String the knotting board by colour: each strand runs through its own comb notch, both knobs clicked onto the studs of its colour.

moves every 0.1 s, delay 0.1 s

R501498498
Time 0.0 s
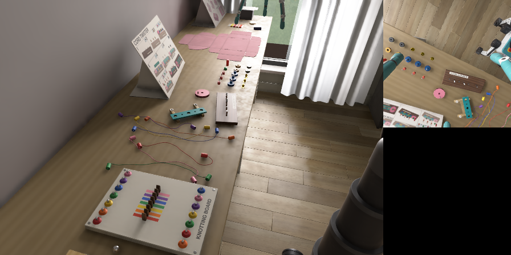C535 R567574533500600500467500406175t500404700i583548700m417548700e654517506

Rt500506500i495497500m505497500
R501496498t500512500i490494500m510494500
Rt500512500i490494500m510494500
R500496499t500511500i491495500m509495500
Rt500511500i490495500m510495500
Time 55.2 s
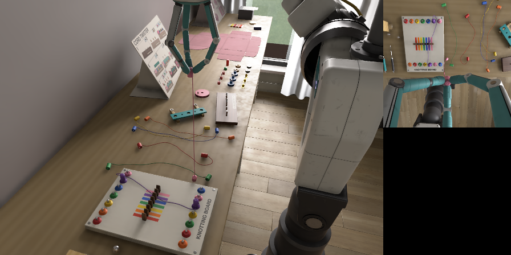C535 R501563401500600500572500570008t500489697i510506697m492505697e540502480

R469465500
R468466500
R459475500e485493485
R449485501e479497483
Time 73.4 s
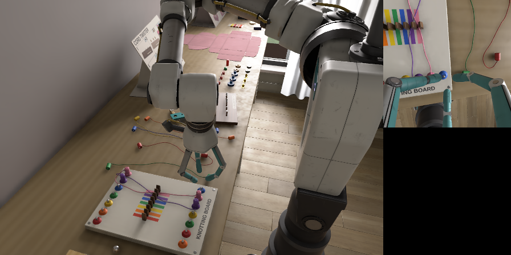C535 R509637392504598521577484562025t500481700i516509699m483510699e503529457

R519499579519507500500e524486527
R519500580519507500500e526489528
R518500579519507501500e526490526
R518500579519507501500e529498531
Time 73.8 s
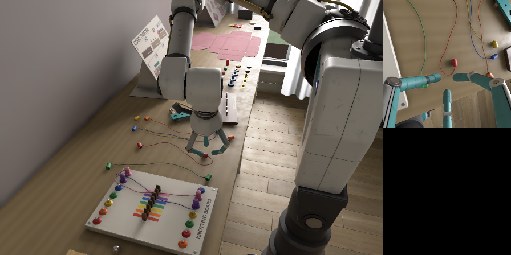C535 R515636418506592539581473551026t500481699i516509700m483510699e510524466

R519500579519507501500e533510536
R519501579519506501500
R518504576519506502500
R515513563519506503500
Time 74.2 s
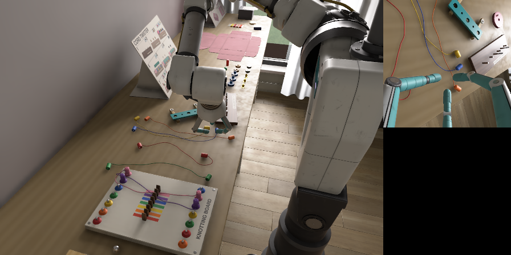C535 R520636445509583556585465539026t500481699i516509700m483510699e520525477

R512522546519506503500
R507527527520505503500
R503525513519505503500
R501517503514503502500
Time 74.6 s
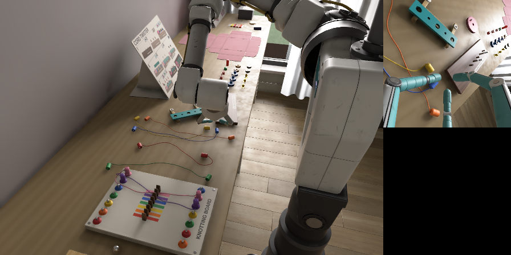C535 R524641464511570571589461525026t500481699i516509700m483510699e520532479

hold
hold
hold
R501500499
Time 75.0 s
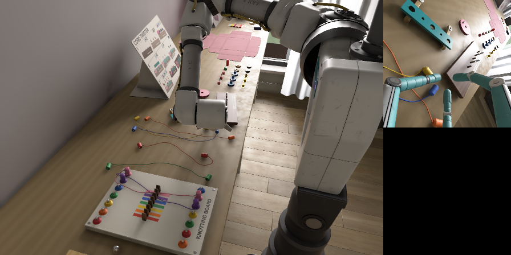C535 R524645466511561578590460518026t500481699i516509700m483510699e513540474

hold
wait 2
R503507493500498500500
R505515488500495500500
R505518486500493500500
